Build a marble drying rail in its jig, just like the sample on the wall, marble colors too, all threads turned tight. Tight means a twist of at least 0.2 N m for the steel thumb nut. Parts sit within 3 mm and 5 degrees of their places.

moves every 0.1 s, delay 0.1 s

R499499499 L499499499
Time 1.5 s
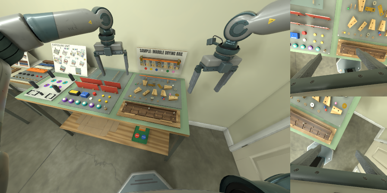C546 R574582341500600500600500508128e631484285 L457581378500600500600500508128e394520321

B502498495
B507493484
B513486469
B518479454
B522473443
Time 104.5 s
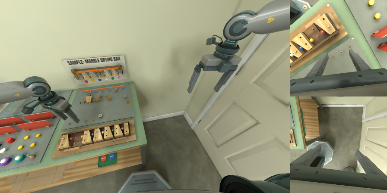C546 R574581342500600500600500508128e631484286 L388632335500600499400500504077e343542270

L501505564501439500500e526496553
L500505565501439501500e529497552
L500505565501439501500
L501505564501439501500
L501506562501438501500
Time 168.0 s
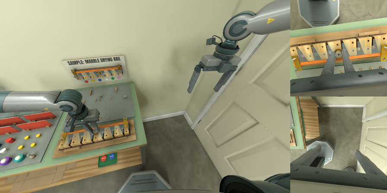C546 R574581342500600500600500508128e631484286 L429635313500600500400500497025e351548288

L500502499500565500500
L500502500500565500500
L500502500500565500500e503496503
L500502499500565500500
L500502499500565500500
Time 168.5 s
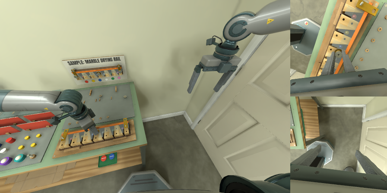C546 R574582342500600500600500508128e631484286 L429635313500600500446500584025e351546288

L500502500500565500500e501495502
L500502500500565500500
L500502500500565500500e502493503
L500502500500565500500
L500502500500565500500
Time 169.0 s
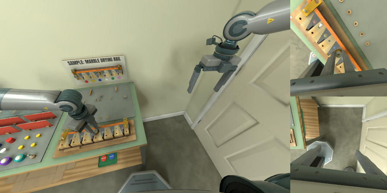C546 R574582342500600500600500508128e631484286 L429635313500600500545500589025e352544289

L500502499500565500500e501495502
L500502499500565500500
L500502499500565500500e504495504
L500502499500565500500
L500502500500565500500e503493504
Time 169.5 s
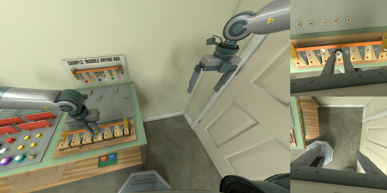C546 R574582342500600500600500508128e631484286 L429635313500600500600500507025e352541289

L500502499500565500500
L500502499500565500500
L500502499500565500500e504495504
L500502499500561500500
L500502499500542500500
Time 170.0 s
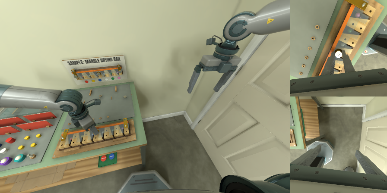C546 R574582342500600500600500508128e631484286 L429635313500600500558500419025e353538290

hold
L500502499500506500500
hold
hold
L500501499500477500510e499501500
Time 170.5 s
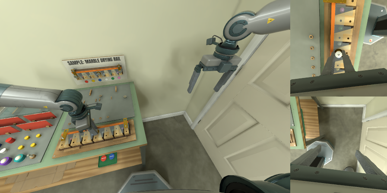C546 R574581342500600500600500508128e631484286 L429635313500600500542500409025e354538290

L500500499500453500508
L500499499500438500500
L500499499500435500500e499507499
L500500499500434500500
L500500499500435500500e500504500
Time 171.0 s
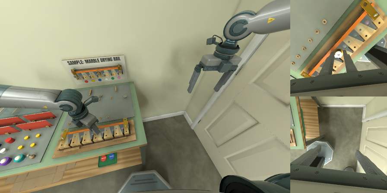C546 R574581342500600500600500508128e631484286 L429635313500600499597500474033e353540289

L501499499501435500500
L501499499501435500500
L501499499500435500500e499505500
L500500499500435500500
L500500499500435500500
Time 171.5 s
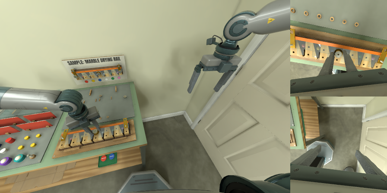C546 R574582342500600500600500508128e631484286 L430636313500600500564500577033e352543289

L500500499500435500500e498504499
L500499499500435499500
L500499499500435500500
L500499499500435500500e499506499
L500499499501435500500
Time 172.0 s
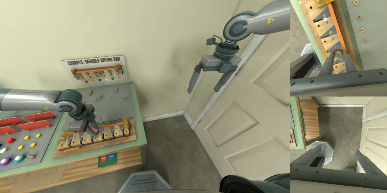C546 R574581342500600500600500508128e631484286 L430635313500600500477500597033e352545288

L500500499501435500500e499505499
L500500499500435500500
L500499499500435500500e501505501
L500499499500435500500
L500499499500436500500e500504500
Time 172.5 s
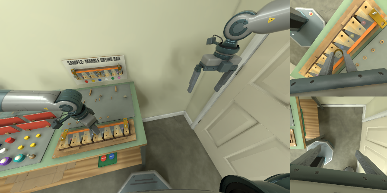C546 R574581342500600500600500508128e631484286 L429635313500600500405500530033e351548288

L500500499500436500500
L500499499500435500500e500503500
L501499499500435500500
L501499499500435500500
L500500499500435500500e500506501
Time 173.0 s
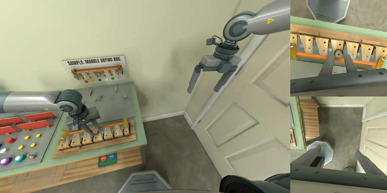C546 R574582342500600500600500508128e631484286 L430636313500600500433500426033e351551287

L500500499500435501500
L500500499500439500500e501503501
L500499499500458500500
hold
hold
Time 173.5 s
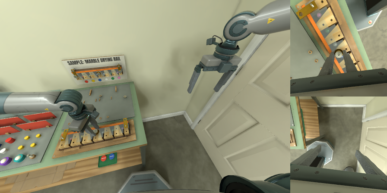C546 R574581342500600500600500508128e631484286 L429635313500600500494500400033e351552287

hold
L500500499500500500500
L500500499500504500467
L500499499500523500500
L500499499500544500500
L500500499500559500500e502495502
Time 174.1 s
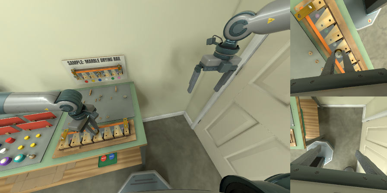C546 R574581342500600500600500508128e631484286 L429635313500600500469500405025e351552287

L500501499500564500500
L500501499500565500500
L500501499500565500500e501495502
L500502499500565500500
L500502499500565500500
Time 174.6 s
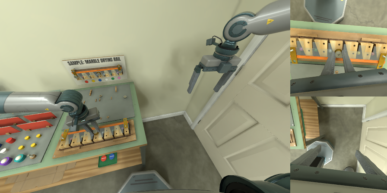C546 R574582342500600500600500508128e631484286 L429636313500600500403500477025e351550288

L500502499500565500500e501495502
L500502499500565500500
L500502499500565500500e501495502
L500502499500565500500
L500502499500565500500e501495502
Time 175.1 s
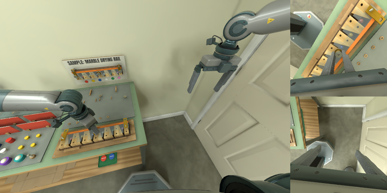C546 R574582342500600500600500508128e631484286 L429635313500600500430500572025e351547288

L500502499500565500500
L500502499500565500500e501494502
L500502499500565500500
L500502499500565500500e501493502
L500502499500565500500
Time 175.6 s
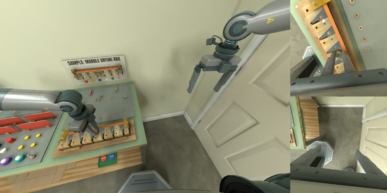C546 R574582342500600500600500508128e631484286 L429636313500600500526500597025e352544289

L500502499500565500500
L500502499500565500500e501495502
L500502499500565500500
L500502499500565500500
L500502499500565500500e504493504
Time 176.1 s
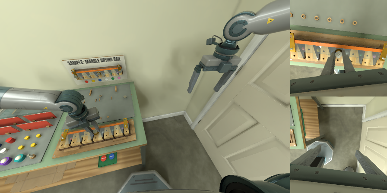C546 R574582342500600500600500508128e631484286 L429636313500600500596500527025e352542289

L500502499500565500500
L500502499500565500500
L500502499500564500500e504494504
L500502499500564500500
L500502499500561500500
